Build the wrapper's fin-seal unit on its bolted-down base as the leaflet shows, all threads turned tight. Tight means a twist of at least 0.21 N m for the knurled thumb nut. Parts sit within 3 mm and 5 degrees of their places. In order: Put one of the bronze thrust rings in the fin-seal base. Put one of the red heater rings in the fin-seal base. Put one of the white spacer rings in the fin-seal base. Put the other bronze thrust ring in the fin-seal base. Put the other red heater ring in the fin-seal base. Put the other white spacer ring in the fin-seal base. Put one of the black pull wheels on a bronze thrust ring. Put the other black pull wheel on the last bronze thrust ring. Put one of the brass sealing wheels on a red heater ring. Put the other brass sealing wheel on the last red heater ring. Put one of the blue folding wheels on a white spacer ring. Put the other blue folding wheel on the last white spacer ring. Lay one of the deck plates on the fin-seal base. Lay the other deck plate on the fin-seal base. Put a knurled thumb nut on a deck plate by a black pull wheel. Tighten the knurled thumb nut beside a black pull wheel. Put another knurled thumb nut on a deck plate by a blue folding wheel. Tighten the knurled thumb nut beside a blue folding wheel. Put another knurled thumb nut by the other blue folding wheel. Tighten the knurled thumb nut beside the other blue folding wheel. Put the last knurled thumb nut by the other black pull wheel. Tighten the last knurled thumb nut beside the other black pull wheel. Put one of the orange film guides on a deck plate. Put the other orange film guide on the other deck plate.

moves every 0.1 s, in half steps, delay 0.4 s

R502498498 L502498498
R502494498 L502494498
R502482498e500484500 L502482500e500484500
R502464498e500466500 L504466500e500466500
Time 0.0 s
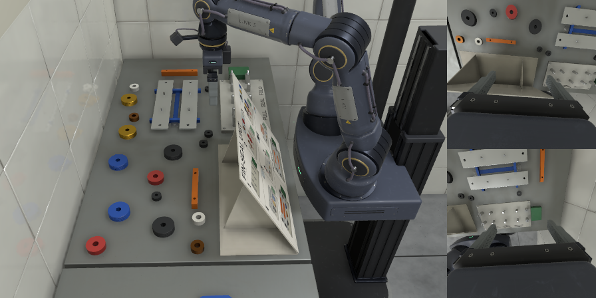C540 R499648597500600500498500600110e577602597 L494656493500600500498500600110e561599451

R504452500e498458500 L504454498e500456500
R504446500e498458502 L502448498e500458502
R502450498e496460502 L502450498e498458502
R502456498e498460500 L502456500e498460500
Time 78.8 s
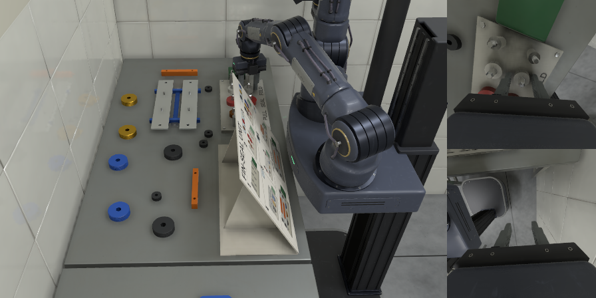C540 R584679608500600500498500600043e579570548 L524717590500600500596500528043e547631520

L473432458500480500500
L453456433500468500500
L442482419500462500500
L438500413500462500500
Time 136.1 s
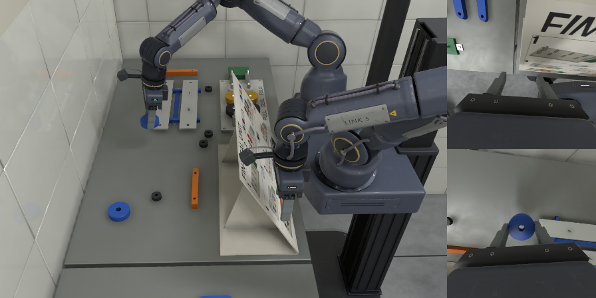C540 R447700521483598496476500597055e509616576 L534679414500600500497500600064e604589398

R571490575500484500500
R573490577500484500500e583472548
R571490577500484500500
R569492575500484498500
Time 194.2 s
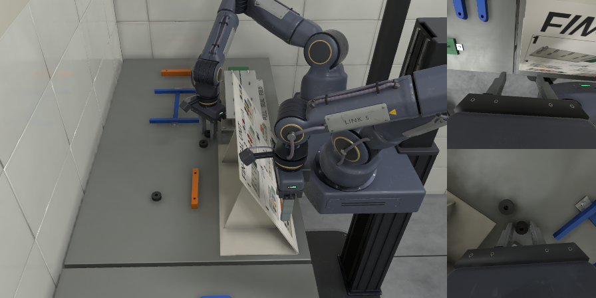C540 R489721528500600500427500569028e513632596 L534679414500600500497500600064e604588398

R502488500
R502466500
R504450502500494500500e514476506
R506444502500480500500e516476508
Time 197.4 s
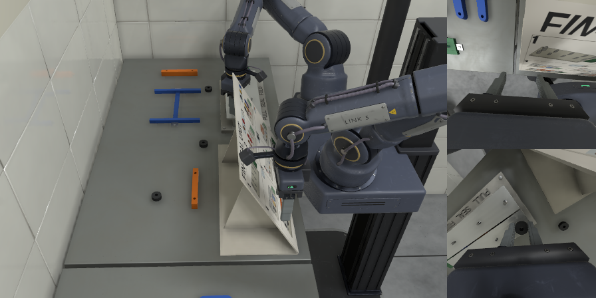C540 R511704538500600500452500412027e530629612 L534679414500600500497500600064e604588398

hold
R502502502500542500500e500496496
R502502502500584500500
R502502502502602500500e500484494
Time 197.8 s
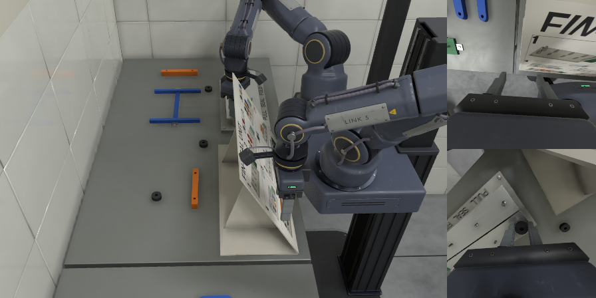C540 R511706538500600500452500412027e529631612 L534679414500600500497500600064e604588398

R502502502502604500500
R502502502500604500500e504482496
R502502502500604500500
R502502502500604500500e504480494
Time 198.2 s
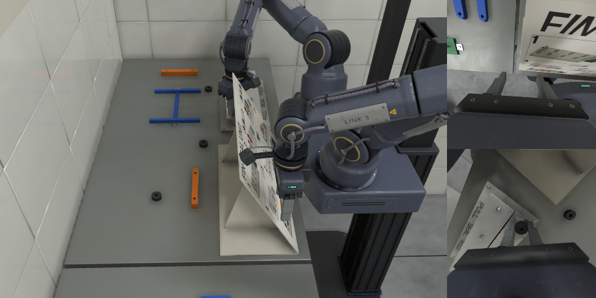C540 R511706538500600500422500438027e530629612 L534679414500600500497500600064e604588398

R502502502500604500500
R502502502500604500500e504478494
R502502502500606500500
R502502502500606500500e502478490
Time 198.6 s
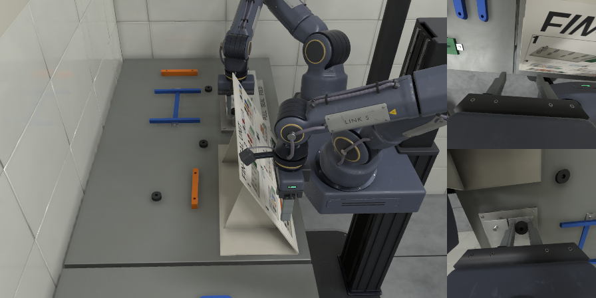C540 R511706538500600500400500509027e530625610 L534679414500600500497500600064e604588398

R502500502500604500500
R502500502500604500500e504480490
R502500502500602500500
R502500502500602500500e504478488
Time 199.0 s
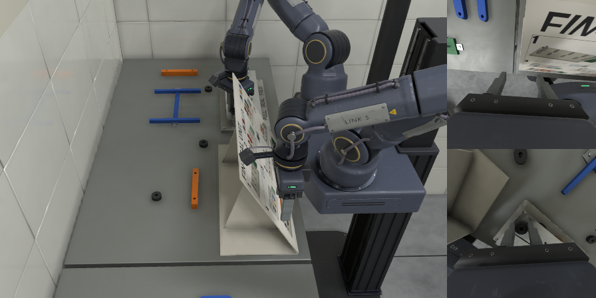C540 R511706538500600500435500576027e531619608 L534679414500600500497500600064e604588398

R502500502500602500500
R502500502500602500500e504478486
R502500502500596500500
R502500500500562500500
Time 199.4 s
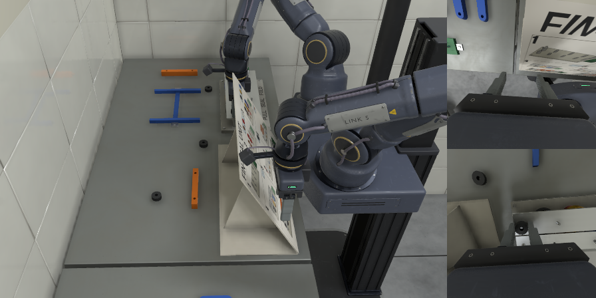C540 R511706538500600500506500600027e532615606 L534679414500600500497500600064e604588398

hold
hold
hold
R502500500500500500510
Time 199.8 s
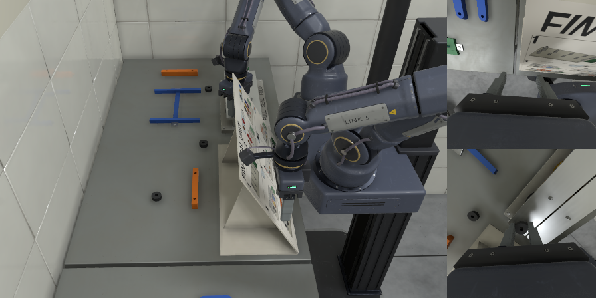C540 R511706538500600500570500572027e533609603 L534679414500600500497500600064e604588398

R502500500500500500509
hold
hold
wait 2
R502500502500476500500
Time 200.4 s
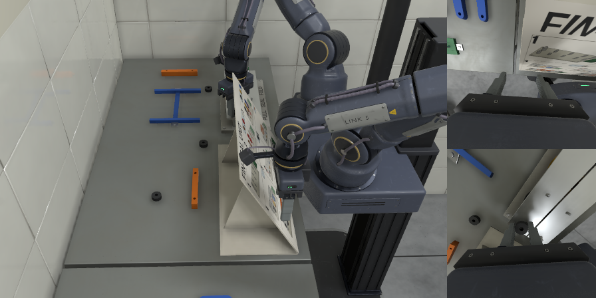C540 R511706538500600500572500569028e533609602 L534679414500600500497500600064e604588398

R502500502500434500500e498518516
R502498500500406500500
R502498500500398500500e496526518
R502500500500396500500
R502500500500396500500e494528514
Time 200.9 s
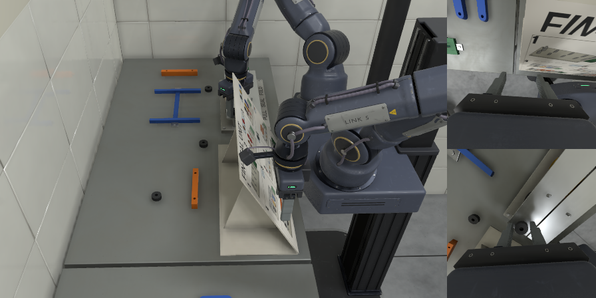C540 R511706538500600500567500574036e533609602 L534679414500600500497500600064e604588398

R502498500500394500500
R502500500500394500500e496526512
R502500500500396500500
R502500500500396500500e494526510
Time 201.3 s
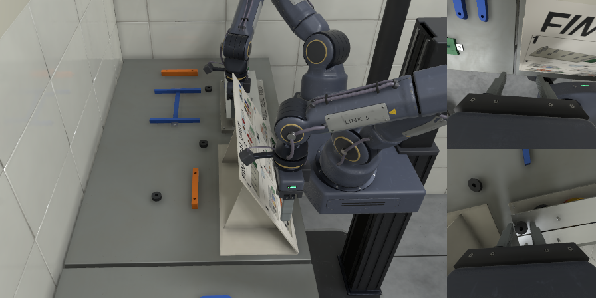C540 R511706538500600500501500600036e532614606 L534679414500600500497500600064e604588398

R502498500500396500500
R502500502500396500500e496524510
R502500500500394500500
R502500500500394500500e494526506
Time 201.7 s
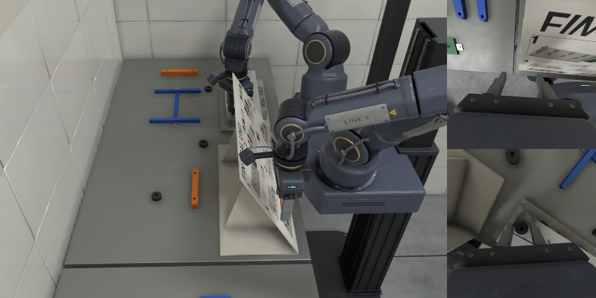C540 R511706538500600500436500577036e531620608 L534679414500600500497500600064e604589398

R502498500500394502500
R502498500500396500500e496524508
R502498502500394500500
R502500500500398500500e496522506
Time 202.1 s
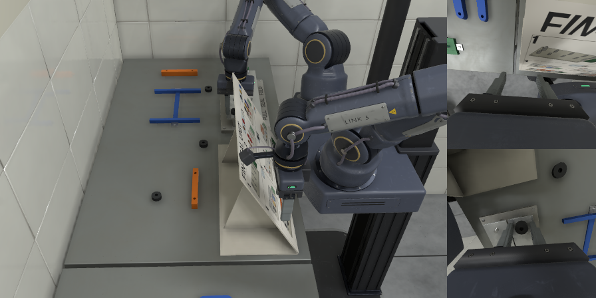C540 R511706538501600500400501500036e530625610 L534679414500600500497500600064e604588398

R502500500500394500500
R502500500500396500500e498518508
R502498500500396500500
R502498500500396500500e498520508
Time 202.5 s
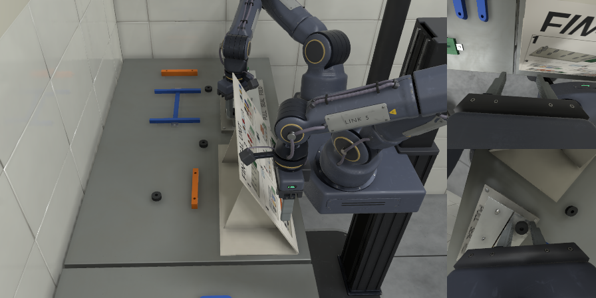C540 R511706538501600500429500430036e529630612 L534679414500600500497500600064e604588398

R502500500498394500500
R502500502500394500500e498524506
R502498500500418502500
R502498500500460500500
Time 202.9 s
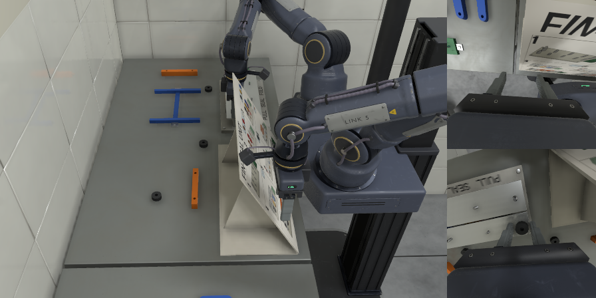C540 R511706538501600501500501400036e529633612 L534679414500600500497500600064e604588398

hold
hold
R502500500
hold
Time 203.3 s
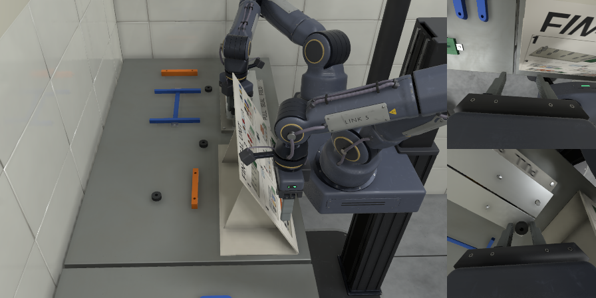C540 R511706538500600500566500425036e528638613 L534679414500600500497500600064e604588398

R502500500500500500464
hold
hold
hold
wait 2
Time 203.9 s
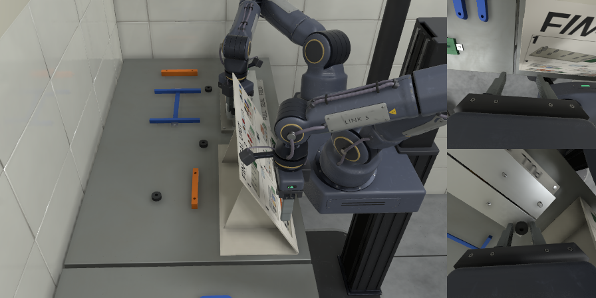C540 R511706538500600501569500428036e528638613 L534679414500600500497500600064e604588398

R502498500500508502500
R502498500500542502500
R502498500500580500500e502490500
R502498500500600500500
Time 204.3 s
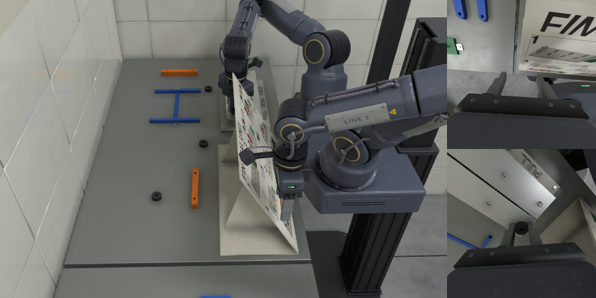C540 R511706538500600501569500428027e528638613 L534679414500600500497500600064e604588398

R502498500500604500500
R502498502500602500500e504482498
R502498502500602500500
R502498502500604500500e504484496
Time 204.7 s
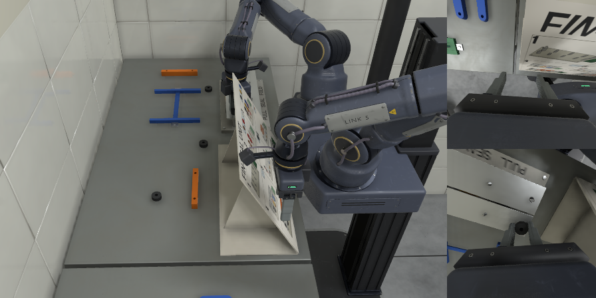C540 R511706538500600500544500410027e528636613 L534679414500600500497500600064e604588398

R502498502500606500500
R502498502500604500500e504480494
R502498502502604500500
R502498502502602500500e502480494
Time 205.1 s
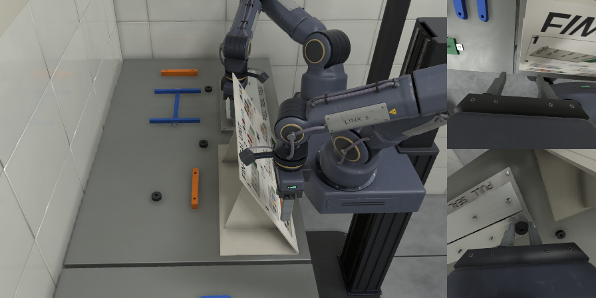C540 R511706538500600500460500409027e529632612 L534679414500600500497500600064e604588398

R502498502500602500500
R502498502500604500500e504480494
R502498502502604500500
R502498502500604500500e504478492
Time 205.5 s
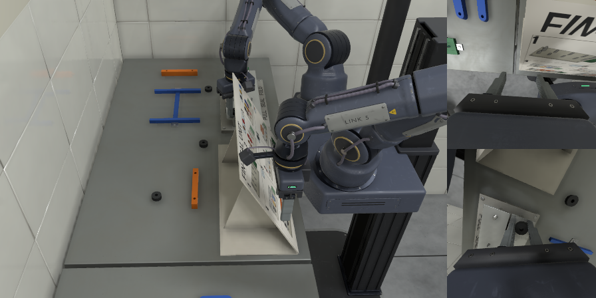C540 R511706538500600500407500463027e530628611 L534679414500600500497500600064e604588398

R502498502500604500500
R502498502500604500500e504478490
R502498502500604498500
R504498502500604498500e504476488
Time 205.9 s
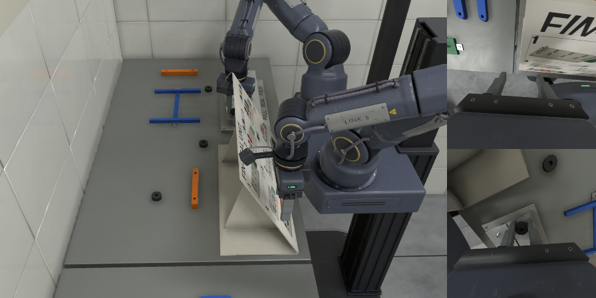C540 R511706538500600499404500529027e530623610 L534679414500600500497500600064e604588398

R504498502500604500500
R504498502500604500500e504478488
R504498502500602500500
R504498502500602500500e504478486
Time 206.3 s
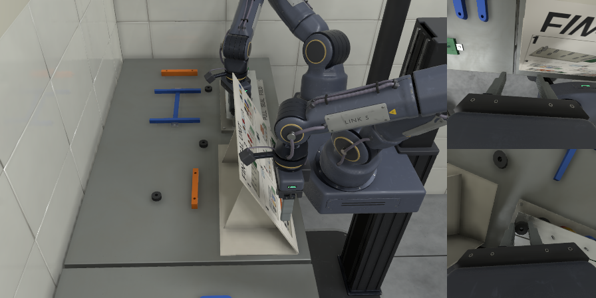C540 R511706538500600500461500592027e531618608 L534679414500600500497500600064e604588398

R504498502500596500500
R504498500500560500500
R502498500500520500500
hold
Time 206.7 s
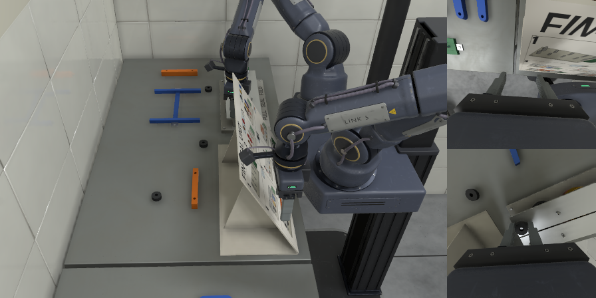C540 R511706538499600500537500593027e532613605 L534679414500600500497500600064e604588398

hold
R502498500500500500510
R502498500500500500509
hold
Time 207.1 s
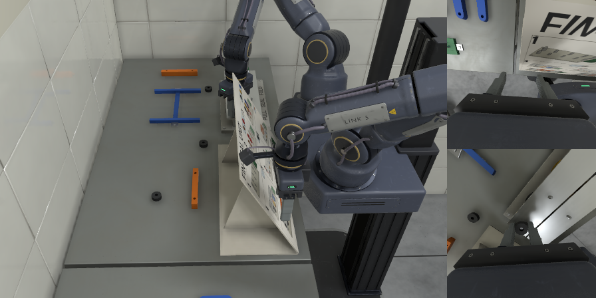C540 R511706538499600500568500573027e532610603 L534679414500600500497500600064e604588398

hold
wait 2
R502498502500476500500e500510508
R504498502500436500500
R502500500500406500500e496524514
